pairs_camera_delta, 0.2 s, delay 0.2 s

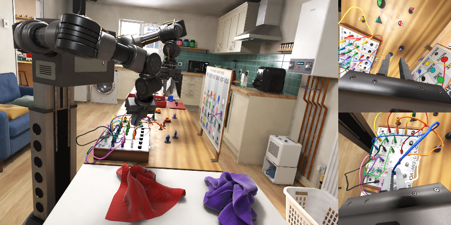R -141 37 952, -34 65 68, 89 -2 45, 9. L -6 -112 1202, -9 98 18, 96 3 29, 26. Base. Camera 1215, 10 -97 -23

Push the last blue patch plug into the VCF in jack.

R: position x=+0 y=+0 z=-1 rotation rx=+0.0 ry=+0.1 rz=+0.0 grip=-9 | L: position x=+2 y=+1 z=+3 rotation rx=+0.3 ry=+0.1 rz=-0.3 | base forward=+0 left=+0 turn_left=+0.0
